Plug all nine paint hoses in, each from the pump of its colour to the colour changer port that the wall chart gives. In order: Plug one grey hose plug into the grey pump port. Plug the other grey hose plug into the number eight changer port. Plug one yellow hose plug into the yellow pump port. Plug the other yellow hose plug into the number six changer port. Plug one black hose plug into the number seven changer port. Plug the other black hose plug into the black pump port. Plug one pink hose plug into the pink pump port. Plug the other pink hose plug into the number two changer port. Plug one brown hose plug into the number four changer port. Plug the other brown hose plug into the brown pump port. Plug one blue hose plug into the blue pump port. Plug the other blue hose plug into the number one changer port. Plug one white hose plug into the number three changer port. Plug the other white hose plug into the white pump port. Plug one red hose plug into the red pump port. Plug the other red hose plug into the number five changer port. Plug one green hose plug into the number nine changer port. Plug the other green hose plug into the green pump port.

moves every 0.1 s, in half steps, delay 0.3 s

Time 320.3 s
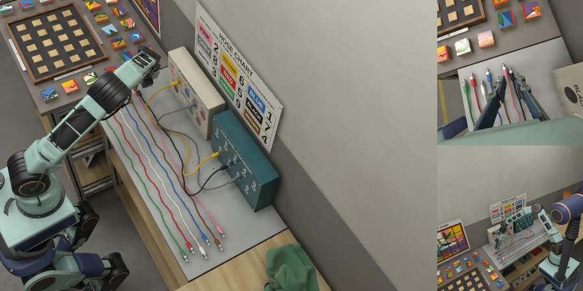C556 R444869563479591537588501548024e442761463

hold
R503520499500500500496
R503540497
R503550497
R503546497501500498500
R503538499
R502526501
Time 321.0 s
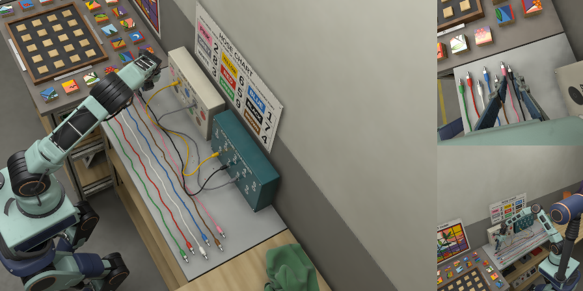C556 R444875563479591537587501548020e443763464

R497514507
R493512512
R490510518
R490510520
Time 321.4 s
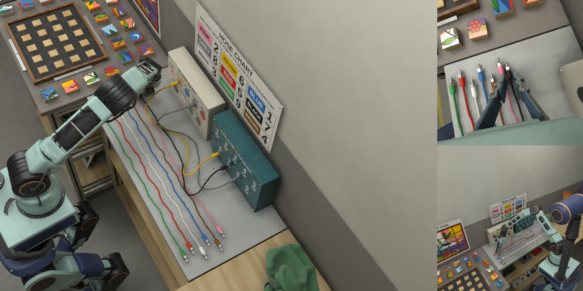C556 R445881563479591537587500549020e445767466

R492510514
R494510508
hold
hold
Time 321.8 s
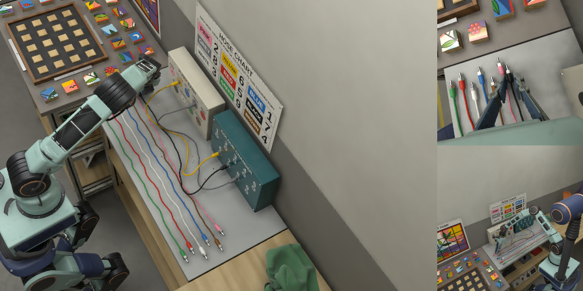C556 R444881565479591536587501549019e445767468

hold
hold
hold
R496510505500500500480
hold
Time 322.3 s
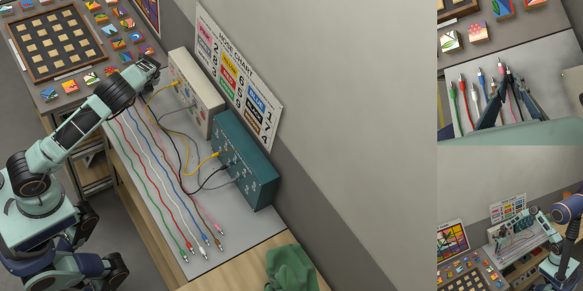C556 R444881565479591536587501549019e444767469

hold
R498510506503500499500
hold
hold
hold
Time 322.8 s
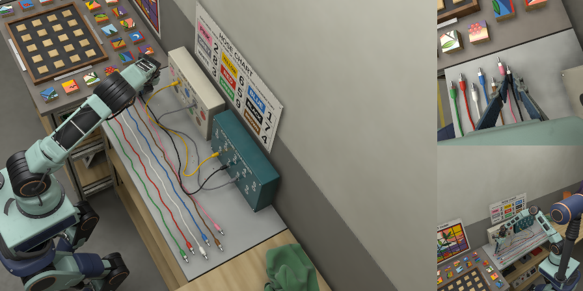C556 R443881565479591536587501549015e444767469

hold
R499498502502506501500
R502486496502516501500
R504472491501532498500
